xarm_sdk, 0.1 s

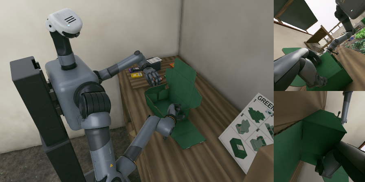R 546 -209 891, 95 -13 -30, 18 97 16, 0, tips 18 37 108, 24 50 109, 6 45 63, -14 43 57. L 531 58 936, -9 -65 -75, 12 74 -66, 52, tips 16 -12 124, 27 -81 125, 6 -81 125, -16 -81 121. Base. Camera -70 -776 1613, 41 71 -57, 84 -53 -6
right.set_servo_cartesian([546.4, -209.5, 890.5, 151.7, 70.4, 142.7])
right.set_gripper_position(0)
right.move_thumb(18.4, 36.6, 107.6)
right.move_index(24.2, 50.0, 109.3)
right.move_middle(5.6, 45.1, 63.1)
right.move_ring(-13.6, 42.8, 56.8)
left.set_servo_cartesian([531.3, 58.1, 936.4, -138.6, 0.4, 171.4])
left.set_gripper_position(463)
left.move_thumb(16.4, -12.1, 123.7)
left.move_index(26.6, -80.6, 124.8)
left.move_middle(5.6, -81.2, 124.5)
left.move_ring(-15.6, -81.1, 120.8)
base.move(0.0, 0.0, 0.0)

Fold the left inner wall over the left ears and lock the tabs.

right.set_servo_cartesian([546.8, -210.3, 882.0, 151.1, 71.4, 142.1])
right.move_thumb(23.4, 54.6, 98.6)
right.move_index(23.2, 30.1, 91.4)
right.move_middle(5.6, 45.1, 63.0)
right.move_ring(-13.4, 42.4, 56.7)
left.set_servo_cartesian([527.6, 27.1, 920.8, -132.7, 0.2, 171.4])
left.set_gripper_position(467)
left.move_thumb(16.5, -11.5, 123.7)
left.move_index(26.2, -80.7, 125.2)
left.move_middle(5.6, -81.4, 124.6)
left.move_ring(-15.4, -81.6, 120.5)
